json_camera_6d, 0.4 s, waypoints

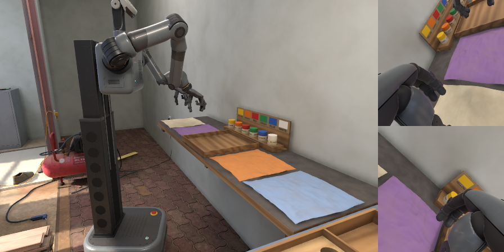R 44 -103 1454, 4 99 16, 93 -10 35, 54, tips 16 11 124, 27 82 125, 6 82 125, -13 40 67. L -55 -167 1723, 3 97 25, -92 -8 39, 54, tips 17 -12 124, 27 -82 125, 6 -82 125, -13 -40 67. Base. Camera 1218, -1 -97 -25
{"right": {"position": [0.044, -0.103, 1.454], "rotation": [-0.365, -0.133, 0.921, 0.930, -0.096, 0.355], "gripper": 0.054, "thumb": [0.016, 0.011, 0.124], "index": [0.027, 0.082, 0.125], "middle": [0.006, 0.082, 0.125], "ring": [-0.013, 0.040, 0.067]}, "left": {"position": [-0.055, -0.167, 1.723], "rotation": [-0.397, 0.242, -0.885, -0.917, -0.076, 0.390], "gripper": 0.054, "thumb": [0.017, -0.012, 0.124], "index": [0.027, -0.082, 0.125], "middle": [0.006, -0.082, 0.125], "ring": [-0.013, -0.040, 0.067]}, "base": [0.000, 0.000, 0.000]}

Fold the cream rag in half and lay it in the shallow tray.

{"right": {"position": [0.043, -0.104, 1.454], "rotation": [-0.365, -0.133, 0.921, 0.930, -0.097, 0.355], "gripper": 0.054, "thumb": [0.016, 0.011, 0.124], "index": [0.027, 0.081, 0.125], "middle": [0.006, 0.081, 0.125], "ring": [-0.013, 0.040, 0.067]}, "left": {"position": [-0.055, -0.167, 1.723], "rotation": [-0.397, 0.243, -0.885, -0.917, -0.076, 0.391], "gripper": 0.054, "thumb": [0.017, -0.012, 0.124], "index": [0.027, -0.083, 0.125], "middle": [0.006, -0.082, 0.125], "ring": [-0.013, -0.040, 0.067]}, "base": [-0.011, -0.001, 0.231]}
